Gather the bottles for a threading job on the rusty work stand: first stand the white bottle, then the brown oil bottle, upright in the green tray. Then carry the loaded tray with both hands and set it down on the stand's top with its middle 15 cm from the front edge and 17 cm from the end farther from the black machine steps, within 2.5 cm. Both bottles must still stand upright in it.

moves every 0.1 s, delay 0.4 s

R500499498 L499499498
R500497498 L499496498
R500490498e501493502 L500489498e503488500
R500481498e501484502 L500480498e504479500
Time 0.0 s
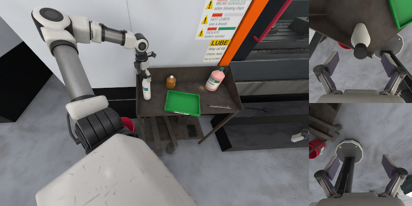C554 R635599272500600500567500426096e587499228 L481617389500600500567500426096e415536355

R500475498e501479502 L499475498e503474500
R499475498e500479502 L499474498e503474500
R499478498e501480502 L499477498e504475500
R500484499e503483504 L499483498e504478502
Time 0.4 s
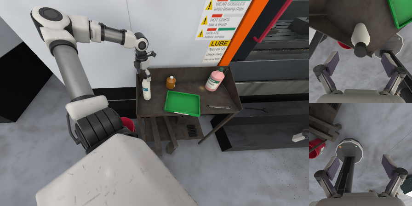C554 R635598272500600500567500426096e587499227 L481616388500600500567500426096e415537354

R500492499e504491504 Le504486502
hold
L500499498
hold
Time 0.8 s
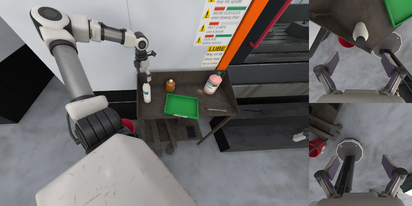C554 R635597272500600500567500426096e586499228 L481616389500600500567500426096e415536354

hold
L500498498500498500496
L501498499500495500485
L502498501501490500500
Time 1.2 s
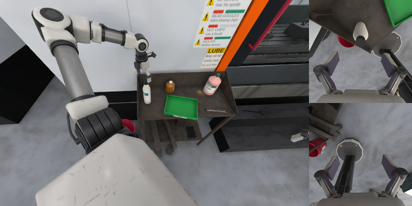C554 R634599272500600500567500426096e587499228 L481618388500600500567500426096e415536355

L504498502501486500490
L505500502500485500500
L505501502500486500495
L504502501501489500500
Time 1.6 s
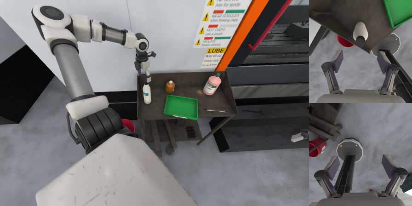C554 R634599272500600500567500426096e587499228 L482617389500600500571500430081e416535355

L502502500500493500500
L500501499500497499500
hold
hold
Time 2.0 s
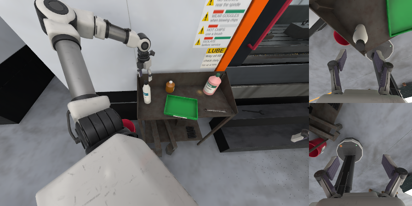C554 R634599272500600500567500426096e587499228 L484618390499600500584501446066e421531355

hold
hold
hold
L500498497
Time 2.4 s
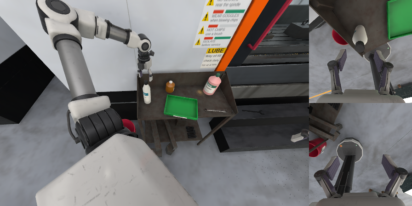C554 R634599272500600500567500426096e587499228 L484619391500600500586500450066e422530356

L499498496
hold
hold
hold
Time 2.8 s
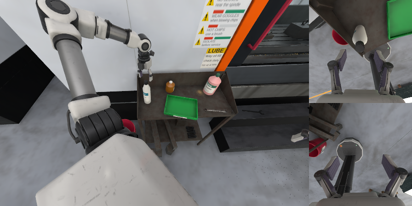C554 R634599272500600500567500426096e587499228 L484619391500600500586500449066e422530356

hold
L500504499
L499510499500499500486
L499518499
L499522498
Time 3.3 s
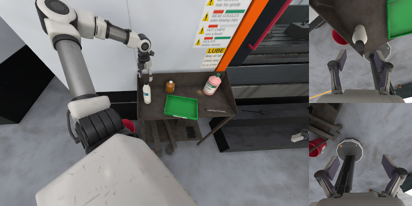C554 R634599272500600500567500426096e587499228 L484618390500600500586500449066e421531355

L499518498
L499512498
L499505498
hold
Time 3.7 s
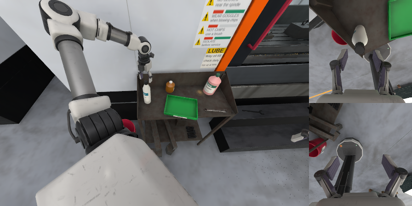C554 R634599272500600500567500426096e587499228 L484623391500600500587500450052e422532357

hold
L500498498500500500460
L500499498500500500460
L499499498501500500460
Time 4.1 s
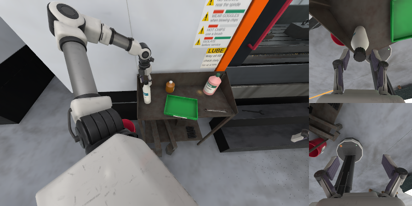C554 R634599272500600500567500426096e587499228 L484629390500600500587500450052e424534358

L499499498500500500472
L499498499
L500493498
L501485498
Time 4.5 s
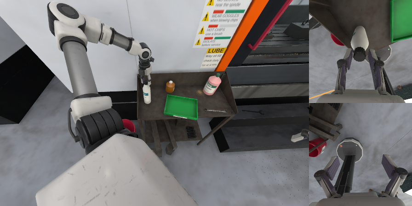C554 R634599272500600500567500426096e587499228 L484629391500600500587500450028e424534359

L507472497
L515464496
L529466494502499500500
R501500497 L542476493502497500500
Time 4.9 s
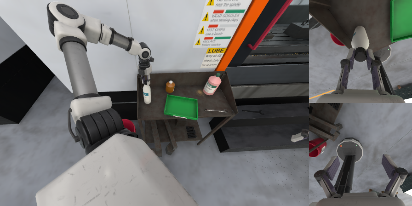C554 R634599272500600500567500426096e587499228 L484629390500600499587499450027e424534358

L552487493501497501500
L555495494501497501500
L557497494502497500500
L554497493502497500500
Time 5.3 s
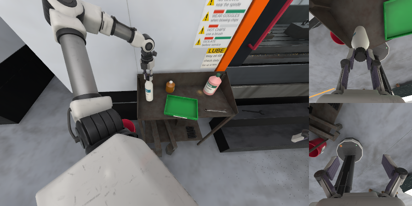C554 R635598272500600500567500426096e587498227 L491617389501600499587499451027e432522355

L554496492501497500500
L554496492501496500500
L555497493502496500500
L556497493502497501500
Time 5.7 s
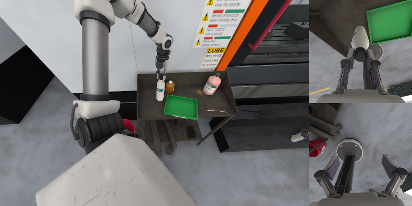C554 R634599272500600500567500426096e586499228 L512615387500600499589499455027e463510350

L556498493502497500500
L555499493501496500500
L550501494501496500500
L544503494
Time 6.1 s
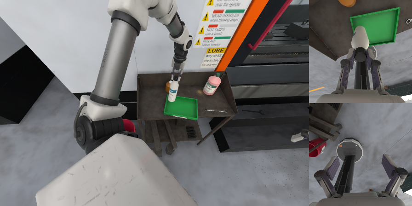C554 R634599272500600500567499426096e586498228 L536615385500600499591499459027e491510343

L531503496
L519502497501499499500
L507499499
L501497499
